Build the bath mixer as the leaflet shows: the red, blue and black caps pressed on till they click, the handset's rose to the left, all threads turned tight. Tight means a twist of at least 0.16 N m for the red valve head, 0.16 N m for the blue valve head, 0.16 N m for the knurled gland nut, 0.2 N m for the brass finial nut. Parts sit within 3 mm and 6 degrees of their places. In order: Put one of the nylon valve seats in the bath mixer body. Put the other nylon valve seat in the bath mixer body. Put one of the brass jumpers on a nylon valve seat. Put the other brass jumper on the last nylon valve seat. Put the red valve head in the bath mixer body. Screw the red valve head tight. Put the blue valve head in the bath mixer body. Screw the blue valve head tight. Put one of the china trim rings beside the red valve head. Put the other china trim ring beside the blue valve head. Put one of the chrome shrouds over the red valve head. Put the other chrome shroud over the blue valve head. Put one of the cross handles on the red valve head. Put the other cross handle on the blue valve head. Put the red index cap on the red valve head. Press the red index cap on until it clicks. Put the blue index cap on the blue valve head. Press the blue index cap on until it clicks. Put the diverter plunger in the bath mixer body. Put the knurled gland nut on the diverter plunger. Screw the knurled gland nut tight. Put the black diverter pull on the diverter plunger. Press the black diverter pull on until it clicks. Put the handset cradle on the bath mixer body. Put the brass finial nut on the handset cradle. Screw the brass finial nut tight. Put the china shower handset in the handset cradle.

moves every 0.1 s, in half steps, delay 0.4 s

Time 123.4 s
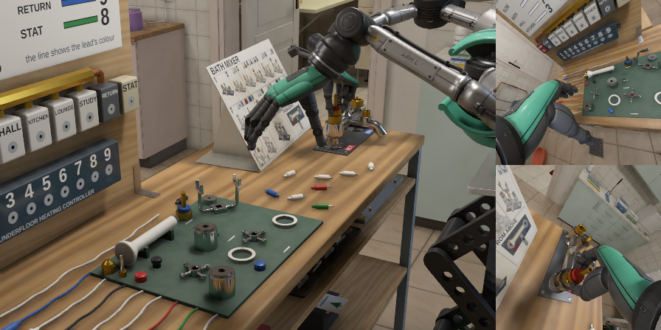C521 R559635697500600501563500577029t514524624i523569625m506567625r490543556l478542551e620565700 L514596519500600500600500498096t515512623i521394624m504394625r487393622l472396602e603579472

R502498501501390498500t501495500i500504500m500505500r500498503l500499503e581484535
R502500501500390500500t501497500m501503500r500498506l501498506
R503500499498390499500l500500504
R503502499498390499500i500501500r500500504l500500502e603518528
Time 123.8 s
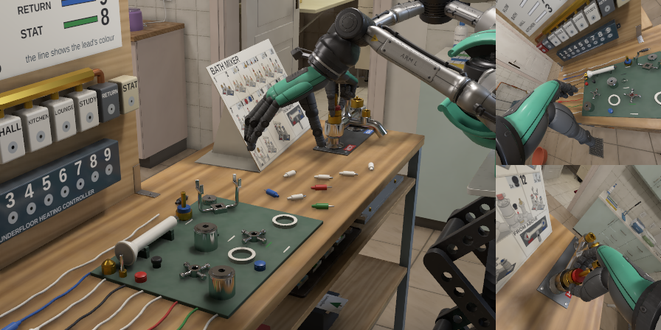C521 R559635698500600500522500597034t514522624i523571625m506571625r490543556l478542551e630561705 L514596519500600500600500498096t515512623i521394624m504394625r487393622l472396602e603579472

R500500500500392500500m500501500r500500502l500500502e601530523
R500500500500398500500r500500502
R502502501498406499500r500500502
R501500503498412499500l501500502
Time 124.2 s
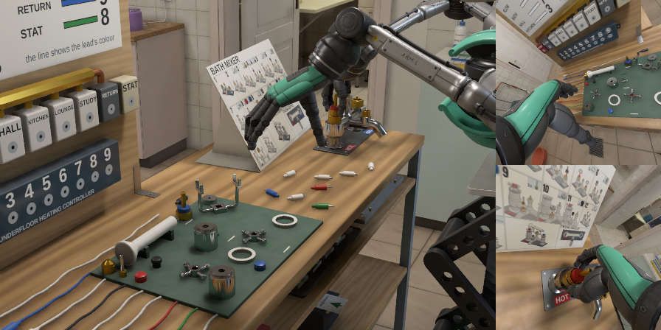C521 R559635697501600500443500582041t515518624i523575625m506575625r490541562l478540556e650562712 L514596519500600500600500498096t515512623i521394624m504394625r487393622l472396602e603579472

R501500503497420501500r500499501
R499500502497424501500r500499501
R499500504498424499500l500499501
R499500502496422499500
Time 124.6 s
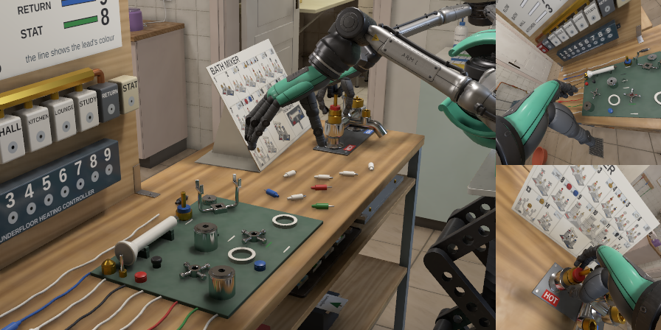C521 R559635697501600501401501514042t515518624i523575625m506576625r490541565l478540558e663568714 L514596519500600500600500498096t515512623i521394624m504394625r487393622l472396602e603579472

R498500499496418499500
R498500499498406499500
R500500500498394499500
R500500500498390499500e405510486
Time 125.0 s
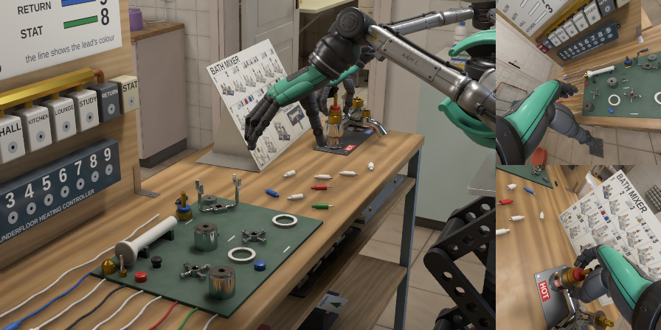C521 R559635698500600502406501465042t515518624i523575625m506576625r490540566l479539560e661571714 L514596519500600500600500498096t515512623i521394624m504394625r487393622l472396602e603579472

R499500497499390497500
R499498497499390497500
R501500498499390497500e398506459
R500498500501390496500
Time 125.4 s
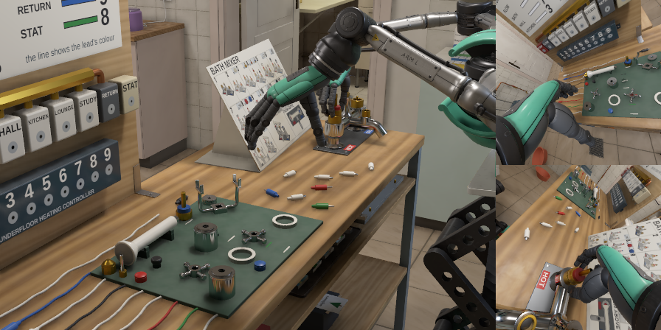C521 R559635698499600501462501408042t515518624i523575625m506576625r490540566l478539560e646575713 L514596519500600500600500498096t515512623i521394624m504394625r487393622l472396602e603579472

R500498500501398496500
R500498500501436496500e450496469
R500500500503476497500
hold
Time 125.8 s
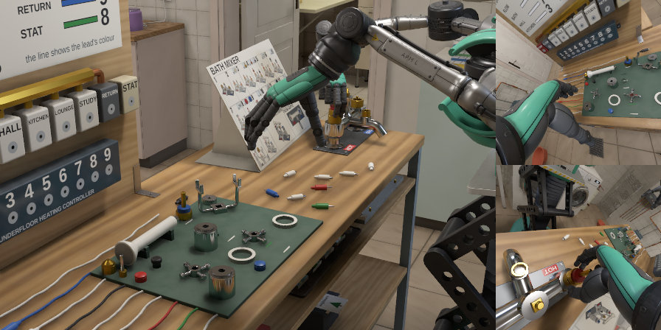C521 R559635698499600500541501409042t515518624i523575625m506576625r490540566l478539560e625576705 L514596519500600500600500498096t515512623i521394624m504394625r487393622l472396602e603579472

hold
R502498501500500500500t500503500i500498500m500497500
Rt500508500i500492500m500492500
R500498500500502500500t500502500i500497500m500498500
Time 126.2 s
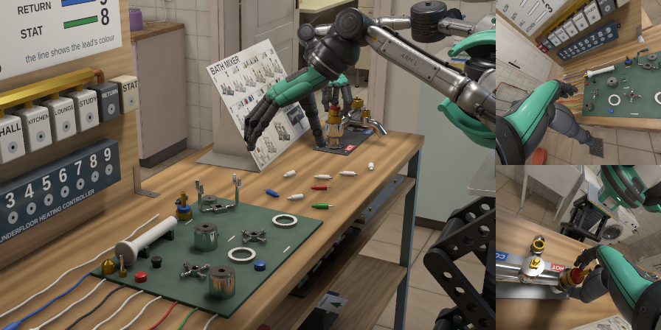C521 R559635697500600500566500425042t515518624i523575625m506576625r490540566l478539560e619575701 L514596519500600500600500498096t515512623i521394624m504394625r487393622l472396602e603579472

Rt500505499i500499499m500499499r500500499l501500499
R502500501500504500500t501509498i500499499m500498499r500500497l501500497
R502500501500514500500t501513497i500496499m500495498
R502500501500550500500m500496499r500500497l501500497
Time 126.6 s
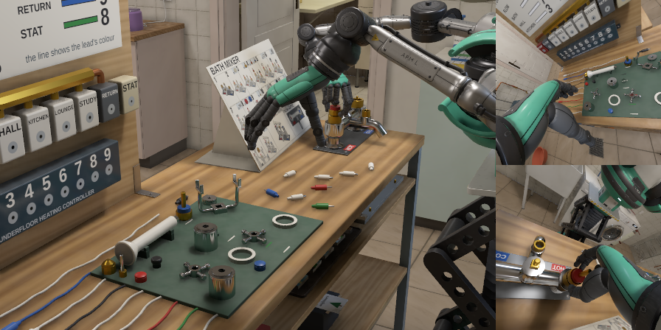C521 R559635698500600500566501425034t515522624i523571625m506570625r490540566l478539560e619575701 L514596519500600500600500498096t515512623i521394624m504394625r487393622l472396602e603579472

R503500499500588500500t502513498i499496500m500496499r500500497l501501497e561498537
R504500500499606502500i499496500
R504500500499610502500i499495499m500495499r500500497l500500498
R503500499499612502500t503513497i500494499m500494499l500500498e608494537
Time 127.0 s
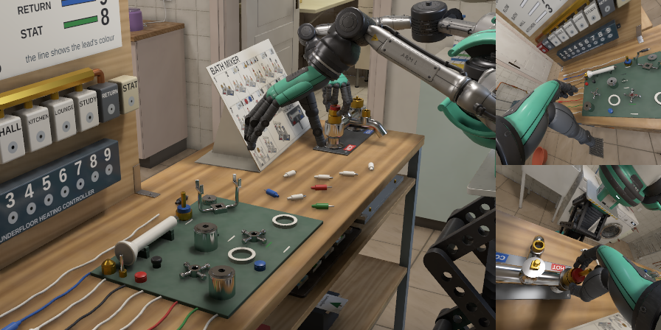C521 R559635698500600501552501414029t514525623i524569624m506569624r490540563l479539557e622576703 L514596519500600500600500498096t515512623i521394624m504394625r487393622l472396602e603579472

R500500500499612502500m500493499r500501497l500500498
R500500500499612502500l500501498
R502500501501610503500e589482510
R502500501501600503500m499493498r500501499l500501499
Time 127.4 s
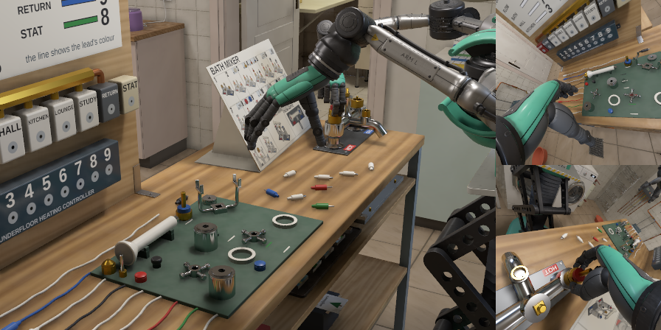C521 R559635698501600501475501403027t514526624i524568625m507569624r490540559l479540554e642575712 L515596519500600500600500498096t515512623i521394624m504394625r487393622l472396602e603579472

R501500503499588502500
R501500503499580502500
R502500501501578503500r499501499l500501499
R500500500502580501500e506502500 Le500500500
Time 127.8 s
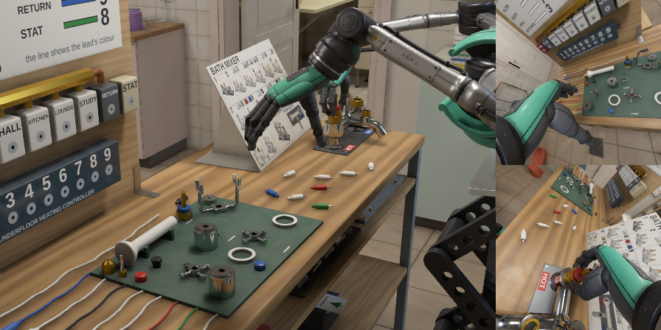C521 R559635698501600501418501442027t515526624i524568625m507569625r490541557l479540552e660571714 L514596519500600500600500498096t515512623i521394624m504394625r487393622l472396602e603579472

R499500502502582501500
R499498502502590501500t500512498r500501499
R499498502501596503500
R499498502501602503500e427480494
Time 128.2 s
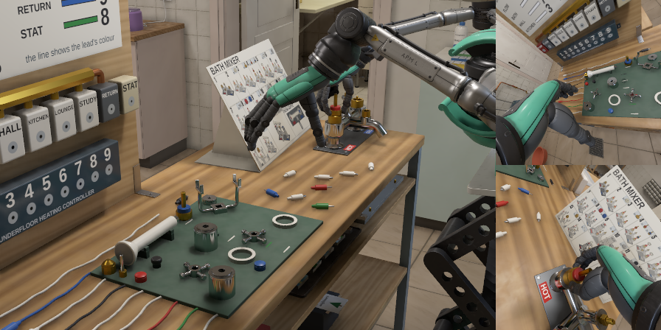C521 R559635697500600500400500498027t516527624i524568625m506569625r490542556l478542551e664570714 L514596519500600500600500498096t515512623i521394624m504394625r487393622l472396602e603579472

R499498502500608500500
R500498504500612500500t499512497i498494499
R501498503502612501500e398490470
R501498503503610499500 Le500500500
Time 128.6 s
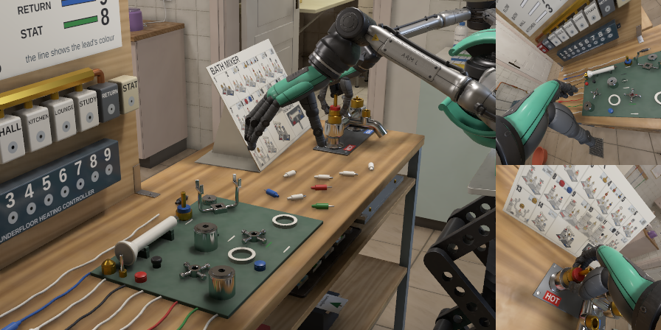C521 R559635697500600500421500561027t516526624i524568625m506569625r490543556l478542551e654568713 L514596519500600500600500498096t515512623i521394624m504394625r487393622l472396602e603579472

R501498503501610498500e410504462
R504500501500610500500e420492457
R502498501500600500500t500515496m500496499e434478456
R502498501500560500500
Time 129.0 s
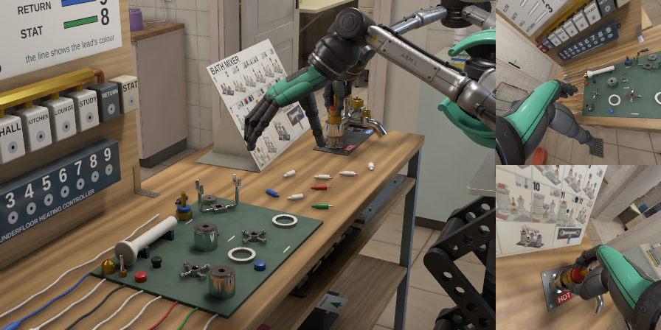C521 R559635698499600500491500600028t516525625i524567625m506568625r490543556l478542551e633567708 L514596519500600500600500498096t515512623i521394624m504394625r487393622l472396602e603578472

hold
hold
R504498500498500499500
hold
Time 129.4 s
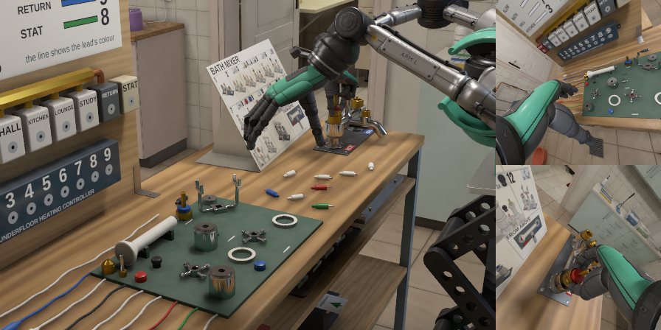C521 R559635698500600500561500579027t514525624i523567625m506568625r490543556l478542551e620565700 L514596519500600500600500498096t515512623i521394624m504394625r487393622l472396602e603579472

hold
R504498500500498500500t501510498i500497499m500496499
R504500501t500503500i500499500m500499500
R504500501500494500500t500499500i500501500m500501500
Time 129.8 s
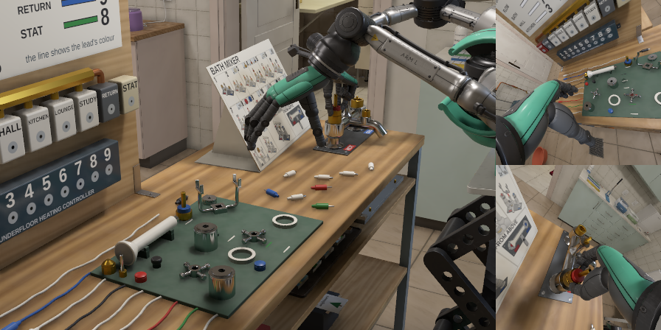C521 R559635698500600500564500577028t514525624i523567625m506568625r490543556l478542551e620565700 L514596519500600500600500498096t515512623i521394624m504394625r487393622l472396602e603579472

R502500501498484499500t500499500i500502500m500502500
R502502501498448499500t500499500i500503500m500503500
R502502501498410499500t499499500i500503500m500503500e552478527
R502500501500392500500t499495499i500506500m500506500r500499502l500499501 Le500502500
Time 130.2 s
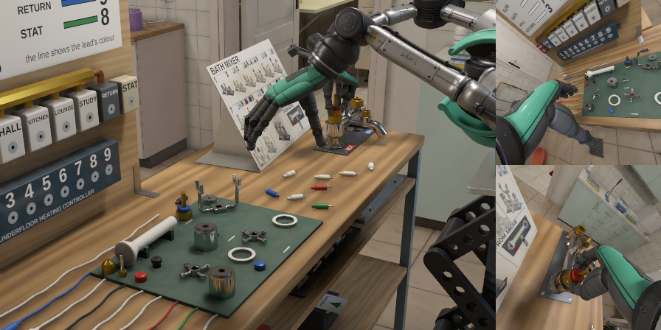C521 R559635698500600501563499578030t515523625i524567625m506568625r490543556l478542551e620565700 L514596519500600500600500498096t515512623i521394624m504394625r487393622l472396602e603579472

R503498499500390500500m500504500r500498504l500499503
R503502499498390499500t500498499l501498506e592496534
R498498499498388499500t501500500r500499506l500499504
R501500498498388499500l500500502
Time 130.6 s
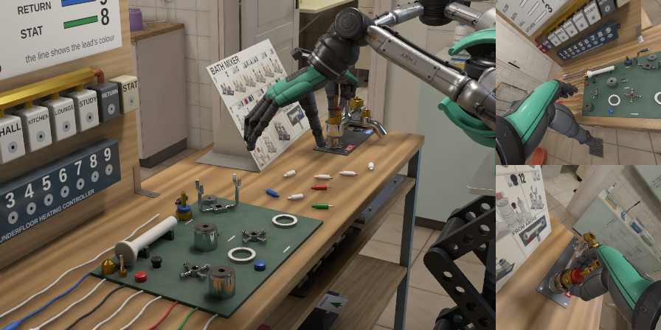C521 R559635698500600500513500599037t514520625i524572625m506573625r490543556l478542551e630562705 L514596519500600500600500498096t515512623i521394624m504394625r487393622l472396602e603578472

R503498499498388499500r500500504l500500502e600522520
R503498499499396502500r500500502
R501498498499402502500r500500502
R500500500497410501500l501500502e538514502
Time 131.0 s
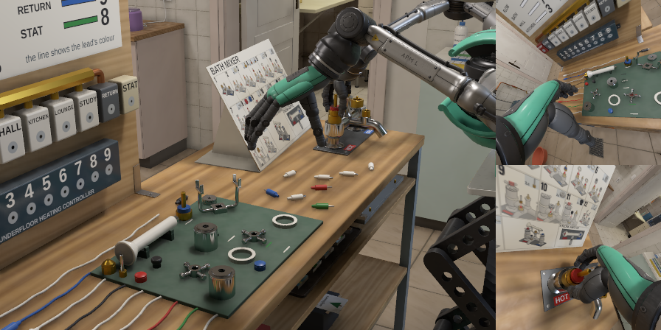C521 R559635698501600500444501583042t515518624i524575625m506575625r490540562l478540556e650563712 L514596519500600500600500498096t515512623i521394624m504394625r487393622l472396602e603579472

R499500502497418501500r500500501
R497498501497422501500e507522505
R500500500497422501500l500499501
R500498500497420501500
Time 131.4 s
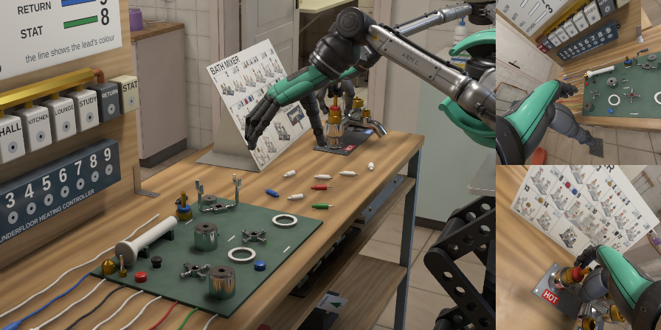C521 R559635698502600501403502523042t515518624i524575625m506575625r490540565l478540558e663567714 L515596519500600500600500498096t515512623i521394624m504394625r487393622l472396602e603579472

R498496499497416501500
R498498499497406501500
R498500499497396501500
R498500499498390499500e405514486
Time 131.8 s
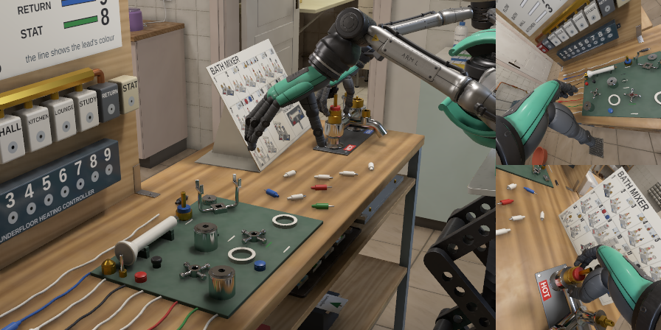C521 R560635698502600501406502465042t515518624i524575625m506575625r490540566l479539560e661571714 L514596519500600500600500498096t515512623i521394624m504394625r487393622l472396602e603579472

R498500499498390499500
R498498499498390499500e395506467
R500498500499390497500
R500498500501390498500
